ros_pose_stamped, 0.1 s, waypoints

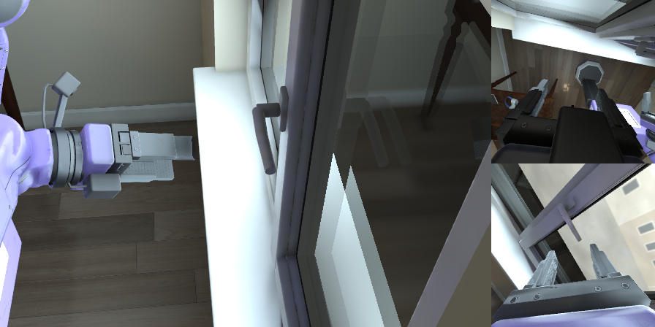R 397 62 1358, 90 24 -36, 42 -33 84, 63. L 434 376 1468, 0 0 -100, 0 -100 0, 94. Camera 418 -465 1911, 9 68 -73, 99 -11 2
right_pose: {position: {x: 0.3973, y: 0.0620, z: 1.3577}, orientation: {x: 0.634, y: 0.526, z: 0.515, w: 0.236}}
right_gripper: {position: 0.0630}
left_pose: {position: {x: 0.4343, y: 0.3765, z: 1.4681}, orientation: {x: -1.000, y: 0.000, z: 0.000, w: 0.000}}
left_gripper: {position: 0.0940}

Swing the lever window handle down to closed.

right_pose: {position: {x: 0.4260, y: 0.0940, z: 1.3377}, orientation: {x: 0.567, y: 0.538, z: 0.474, w: 0.405}}
right_gripper: {position: 0.0600}
left_pose: {position: {x: 0.4342, y: 0.3762, z: 1.4682}, orientation: {x: -1.000, y: 0.000, z: 0.000, w: 0.000}}
